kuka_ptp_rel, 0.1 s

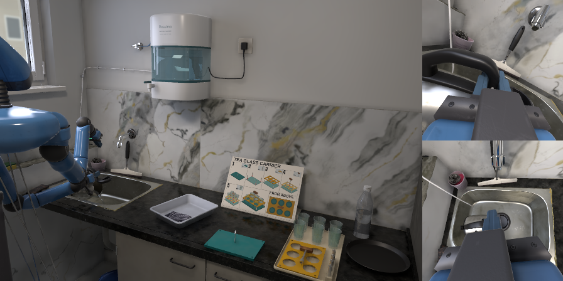R joints -26 46 103 -13 -108 10, 665 9 288, 66 7 -75, 11 -99 0, 0. L joints -26 9 89 -78 -33 90, 676 59 85, 99 11 0, 11 -96 26, 23. Torso joints 585. Base. Camera -991 -1300 810, 92 32 -23, 33 -94 2

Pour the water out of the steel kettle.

R: GRIP(0.4)
L: PTP_REL {A1 -0.11, A2 0.08, A3 -0.16, A4 -0.49, A5 -0.07, A6 0.22}
L: GRIP(0.0)
